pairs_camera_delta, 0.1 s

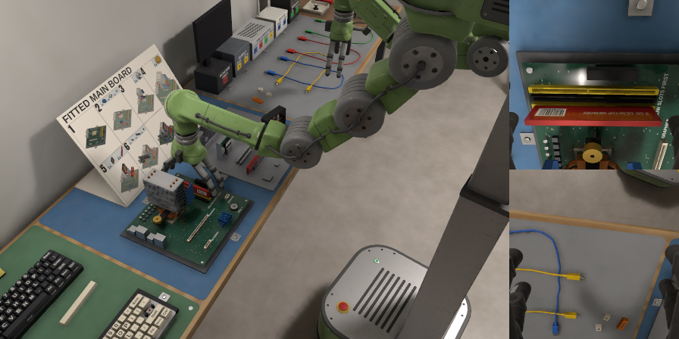R 276 -358 1486, 2 72 69, -32 66 -68, 126, tips 18 -74 147, 18 74 147, -18 74 147, -18 -74 147. L -175 30 1260, 0 73 68, 88 32 -34, 126, tips 18 83 141, 18 -83 142, -18 -82 142, -18 83 142. Base. Camera 930, -2 -72 -69

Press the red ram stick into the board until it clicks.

R: position x=+0 y=+0 z=+0 | L: position x=-1 y=-10 z=-9 rotation rx=+0.4 ry=-0.1 rz=-0.6 thumb thumb_x=+0 thumb_y=+0 thumb_z=+1 index index_x=+0 index_y=+0 index_z=+0 middle middle_x=+0 middle_y=+0 middle_z=+0 ring ring_x=+0 ring_y=+0 ring_z=+0
